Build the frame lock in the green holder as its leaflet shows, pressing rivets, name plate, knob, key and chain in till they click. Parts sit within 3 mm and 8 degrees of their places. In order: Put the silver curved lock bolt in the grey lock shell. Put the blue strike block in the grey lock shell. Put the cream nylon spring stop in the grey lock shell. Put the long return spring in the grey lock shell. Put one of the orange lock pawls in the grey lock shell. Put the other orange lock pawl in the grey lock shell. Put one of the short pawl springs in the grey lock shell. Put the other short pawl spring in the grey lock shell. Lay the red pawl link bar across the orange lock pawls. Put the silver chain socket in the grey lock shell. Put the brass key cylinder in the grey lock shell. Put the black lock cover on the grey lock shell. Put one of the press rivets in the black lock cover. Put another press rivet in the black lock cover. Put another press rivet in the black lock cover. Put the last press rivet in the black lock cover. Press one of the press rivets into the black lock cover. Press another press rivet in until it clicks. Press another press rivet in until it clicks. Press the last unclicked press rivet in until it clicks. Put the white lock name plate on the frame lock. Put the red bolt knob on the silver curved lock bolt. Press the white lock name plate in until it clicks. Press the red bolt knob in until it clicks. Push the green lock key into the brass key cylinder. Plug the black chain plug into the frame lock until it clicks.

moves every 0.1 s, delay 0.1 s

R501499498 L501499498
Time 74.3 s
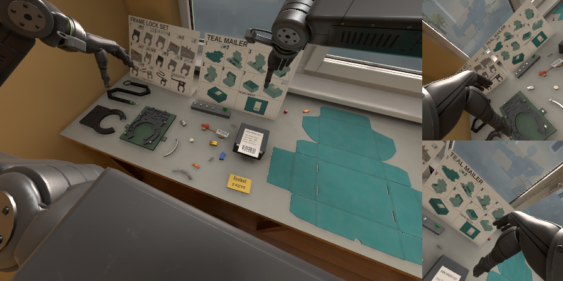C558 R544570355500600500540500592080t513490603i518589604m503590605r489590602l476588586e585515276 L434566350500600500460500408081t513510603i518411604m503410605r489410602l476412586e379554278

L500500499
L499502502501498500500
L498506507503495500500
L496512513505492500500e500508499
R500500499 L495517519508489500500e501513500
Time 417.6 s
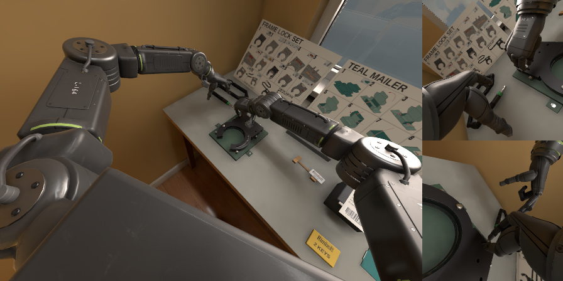C558 R535634369510597523433489573001t512529605i513549605m506537557r491535551l482534546e585575281 L511621388500600500410500456081t513511603i520411604m506410605r491467555l482467550e436553332

hold
hold
hold
hold
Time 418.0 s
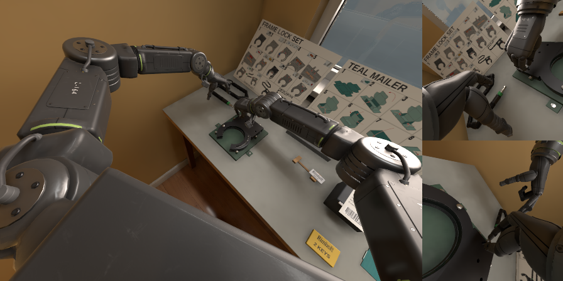C558 R535634369510597523433489573001t512529605i513549605m506537557r491535551l482534546e585575281 L511621388500600500410500456081t513511603i520411604m506410605r491467555l482467550e436553332

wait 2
R500500498
R500502498t502506499
R500503498
R501504498
R501503498
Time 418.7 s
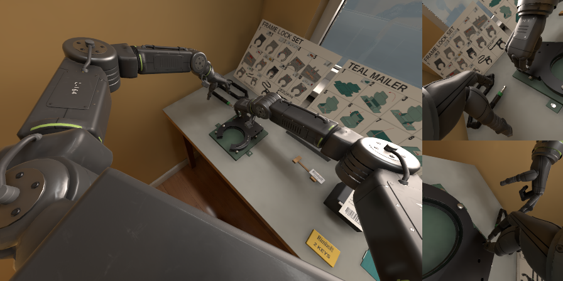C558 R535635369510597523433489573001t513530605i513549605m506537557r491535551l482534546e585576281 L511621388500600500410500456081t513511603i520411604m506410605r491467555l482467550e436553332

R500502498
hold
Rt500505498
hold
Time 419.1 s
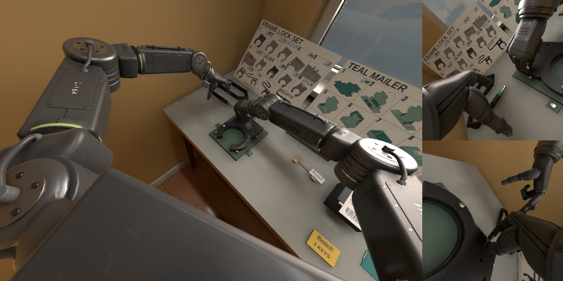C558 R535636369510597523433489573001t514530605i513549605m506537557r491535551l482534546e584576281 L511621388500600500410500456081t513511603i520411604m506410605r491467555l482467550e436553332

hold
hold
hold
Rt500504499i501497499
Rt500501500i500499500
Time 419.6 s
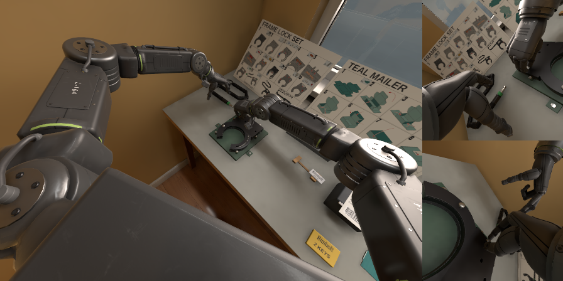C558 R535636369510597523433489573001t513530604i513549605m506537557r491535551l482534546e584576281 L511621388500600500410500456081t513511603i520411604m506410605r491467555l482467550e436553332

Rt500499500i500501500
Rt500499500
Rt500498500i500502500
Rt500497500i499503500
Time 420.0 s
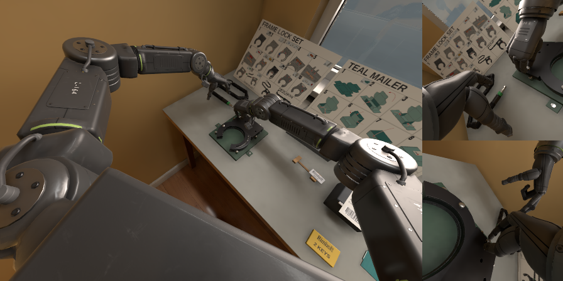C558 R535636369510597523433489573003t513528605i513551606m506537557r491535551l482534546e584576281 L511621388500600500410500456081t513511603i520411604m506410605r491467555l482467550e436553332

Rt500496500i499504500
Rm500500502r500500502l500500501
Ri500502500m500499503r500499503
hold
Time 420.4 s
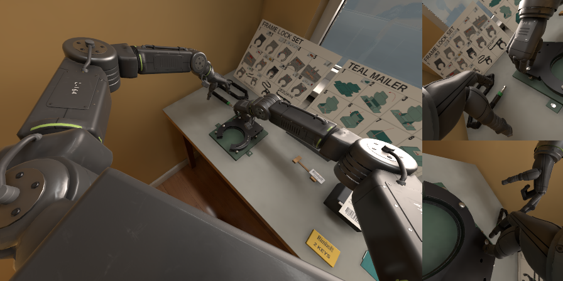C558 R535636369510597523433489573008t513524605i513554606m506537558r491535551l482534546e584576281 L511621388500600500410500456081t513511603i520411604m506410605r491467555l482467550e436553332

Rm500500503r500499503l500500501
R501496498r500500502l500500501
R501492499l500500501
R504485502l500500501e502490502
R507480504m500500501l501499502e502487504
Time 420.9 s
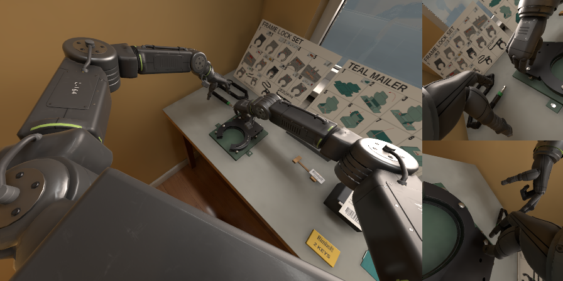C558 R535635369510597523433489573009t513524605i513555606m506536561r491534555l481534548e585576281 L511621388500600500410500456081t513511603i520411604m506410605r491467555l482467550e436553332

R511481507l501499502
R512485508
R509491506
hold
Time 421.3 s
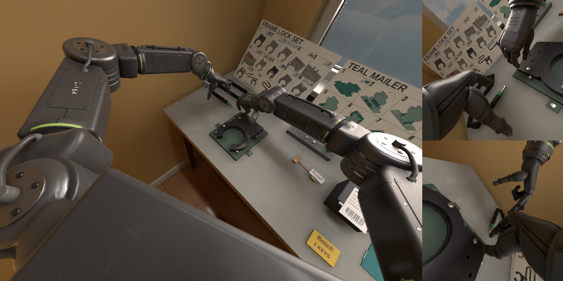C558 R538630372510597523433489573009t513524605i513555606m506536562r491534555l482533550e585572282 L511621388500600500410500456081t513511603i520411604m506410605r491467555l482467550e436553332

hold
hold
hold
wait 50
R509496495t500498500i500502500
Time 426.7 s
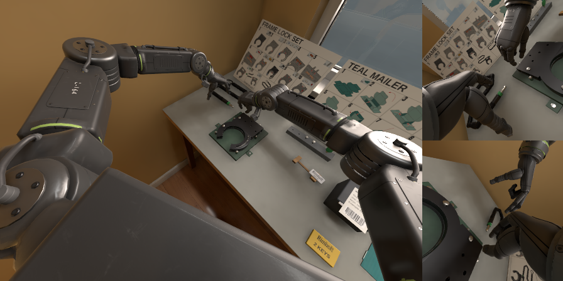C558 R539629373510597523433489573009t513524605i513555606m506536562r491534555l482533550e585572282 L511621388500600500410500456081t513511603i520411604m506410605r491467555l482467550e436553332

R519493491
R533492485t500498500
R543495481499500500500
R553498477
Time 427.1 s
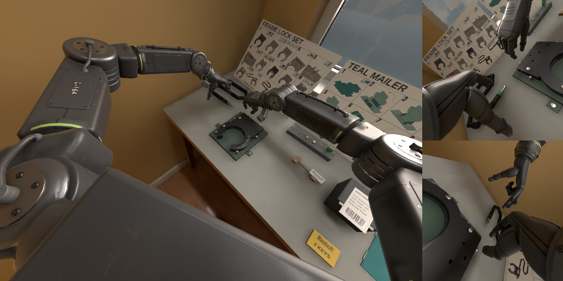C558 R546627370510597524433489573012t513522605i513557606m506536562r491534555l482533550e590571279 L511621388500600500410500456081t513511603i520411604m506410605r491467555l482467550e436553332

R558501475498500499500e536498473
R561503474e535498471
R562503474e532499470
R562504474499499499500e529501468
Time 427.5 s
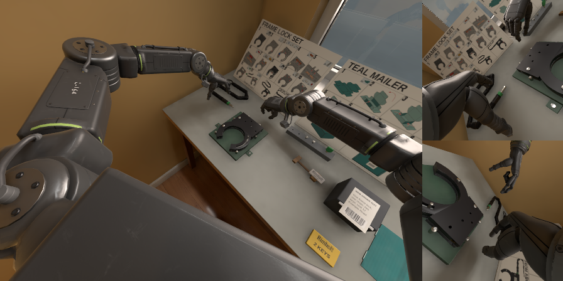C558 R565627362511597522433491573012t513522605i513557606m506536562r491534555l482533550e603570270 L511621388500600500410500456081t513511603i520411604m506410605r491467555l482467550e436553332

R562504474e525503470
R562504474499500499500e522504470
R561504474e519504472
R558504476498500499500e515503475
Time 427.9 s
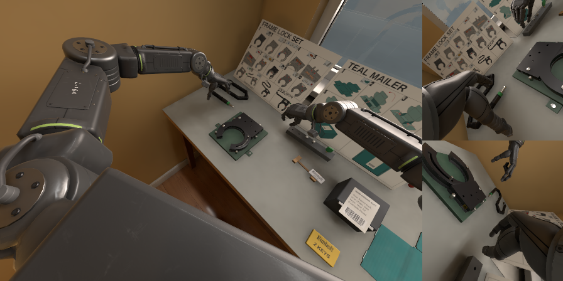C558 R586629354511597522432492573012t513522605i513557606m506536562r491534555l482533550e612571259 L511621388500600500410500456081t513511603i520411604m506410605r491467555l482467550e436553332

R552505478
R543505482
R534506485
R524506489
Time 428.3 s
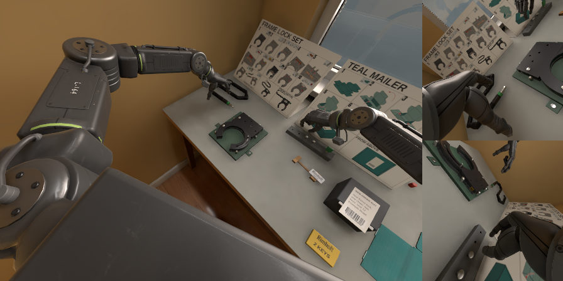C558 R603631347512597520432493573012t513522605i513557606m506536562r491534555l482533550e617572251 L511621388500600500410500456081t513511603i520411604m506410605r491467555l482467550e436553332

R517505492
hold
hold
hold
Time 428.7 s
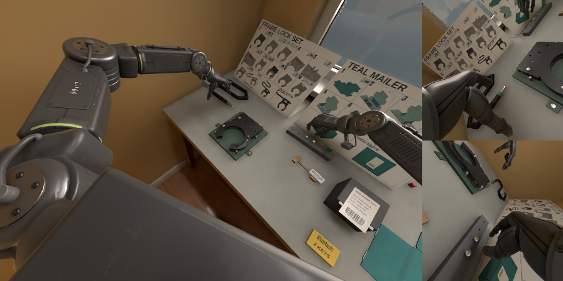C558 R609632345512597520432493573012t513522605i513557606m506536562r491534555l482533550e618573249 L511621388500600500410500456081t513511603i520411604m506410605r491467555l482467550e436553332

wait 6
R499499500
hold
hold
R499499499
hold
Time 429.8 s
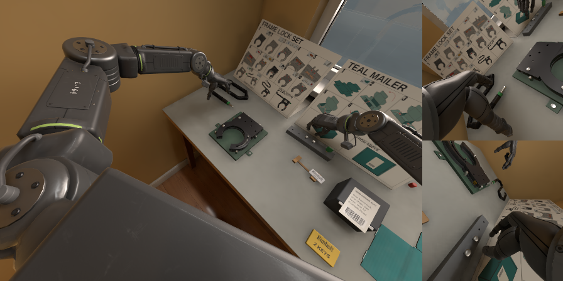C558 R609632345512597520432493573012t513522605i513557606m506536562r491534555l482533550e618573249 L511621388500600500410500456081t513511603i520411604m506410605r491467555l482467550e436553332

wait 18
R496503496
R493507494
R491513493
R491516493
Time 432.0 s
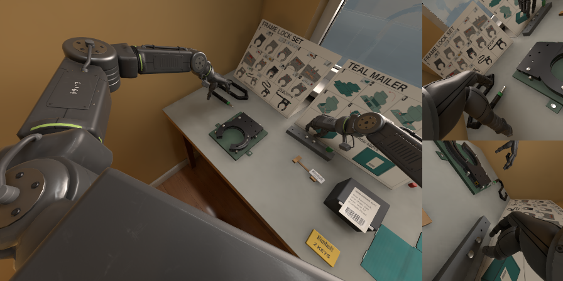C558 R607634344512597520432494573012t513522605i513557606m506536562r491534555l482533550e618573248 L511621388500600500410500456081t513511603i520411604m506410605r491467555l482467550e436553332

R493515495
R496511497
R498505499500500499500
R499502499
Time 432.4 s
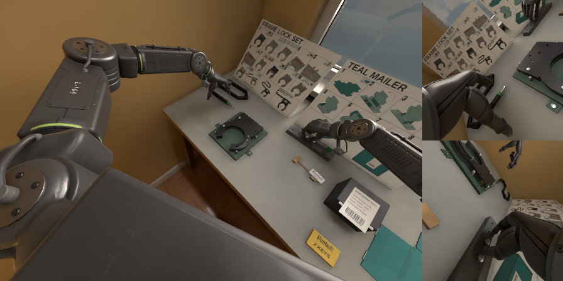C558 R606639343512597520432493573012t513522605i513557606m506536562r491534555l482533550e617576248 L511621388500600500410500456081t513511603i520411604m506410605r491467555l482467550e436553332

hold
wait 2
Rt500506500i500494500
hold
Rt500506500i500494500
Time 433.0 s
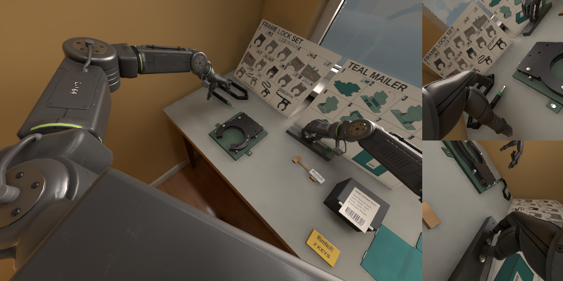C558 R605639343513597520432494573011t513523605i513556606m506536562r491534555l482533550e617576248 L511621388500600500410500456081t513511603i520411604m506410605r491467555l482467550e436553332

Rt500506500i501493500
Rt500505500i501494500
Rt500502499
Rt500505498i501494498m500500499r500500499l500500499
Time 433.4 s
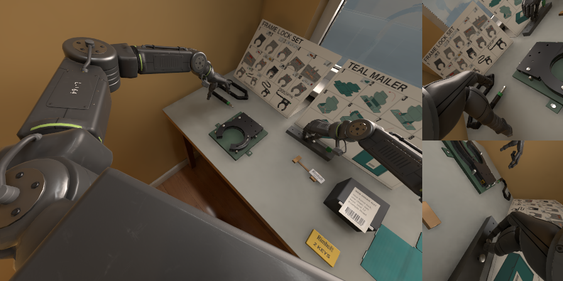C558 R605639343513597520432494573002t513529605i513550606m506536562r491534555l482533550e617576248 L511621388500600500410500456081t513511603i520411604m506410605r491467555l482467550e436553332

Rm500500498r500500498l500500498
Rt501508498i501493498m500500497
Rr500500498l500500498
hold
